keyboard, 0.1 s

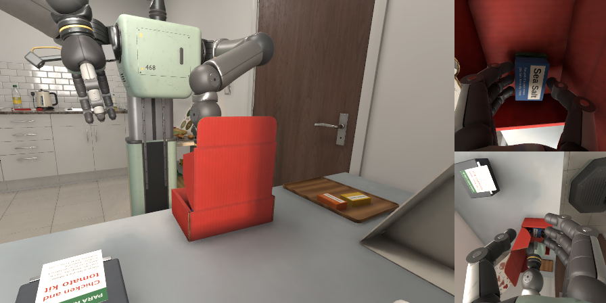R -263 42 509, 25 96 -11, -43 21 88, 45, tips 0 -32 144, 23 31 146, 0 31 146, -23 31 146. L -44 279 585, 3 100 -6, 35 -6 -94, 52, tips 0 36 145, 23 -34 147, 0 -34 147, -23 -34 147. Base. Camera 1146, 1 22 97, 100 -3 0

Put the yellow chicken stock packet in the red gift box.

L> d1 r21 w3
